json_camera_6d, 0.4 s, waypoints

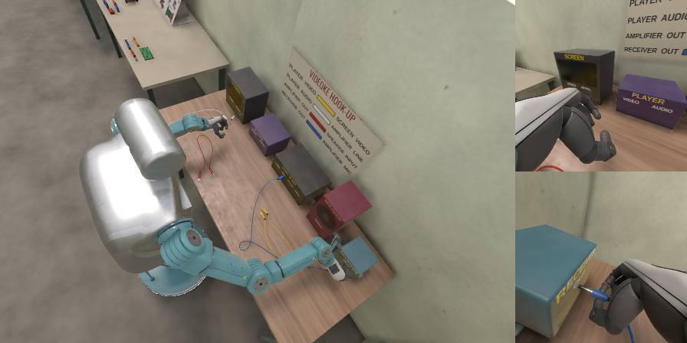R 351 439 1148, 24 31 92, 45 81 -39, 3, tips 18 33 107, 19 57 108, 6 45 63. L -164 -203 1346, 52 55 65, -23 83 -51, 15, tips 17 -26 106, 17 -68 108, 6 -44 74. Base. Camera 1196, 13 -49 -86
{"right": {"position": [0.351, 0.439, 1.148], "rotation": [0.863, -0.502, -0.050, 0.446, 0.806, -0.390], "gripper": 0.003, "thumb": [0.018, 0.033, 0.107], "index": [0.019, 0.057, 0.108], "middle": [0.006, 0.045, 0.063]}, "left": {"position": [-0.164, -0.203, 1.346], "rotation": [0.821, -0.113, -0.560, -0.234, 0.828, -0.509], "gripper": 0.015, "thumb": [0.017, -0.026, 0.106], "index": [0.017, -0.068, 0.108], "middle": [0.006, -0.044, 0.074]}, "base": [0.000, 0.000, 0.000]}

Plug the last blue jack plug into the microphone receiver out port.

{"right": {"position": [0.356, 0.437, 1.149], "rotation": [0.864, -0.502, -0.050, 0.446, 0.806, -0.390], "gripper": 0.001, "thumb": [0.018, 0.037, 0.105], "index": [0.019, 0.052, 0.106], "middle": [0.006, 0.045, 0.063]}, "left": {"position": [-0.164, -0.203, 1.346], "rotation": [0.821, -0.113, -0.560, -0.234, 0.828, -0.510], "gripper": 0.015, "thumb": [0.017, -0.026, 0.106], "index": [0.017, -0.068, 0.108], "middle": [0.006, -0.044, 0.075]}, "base": [0.000, 0.000, 0.000]}
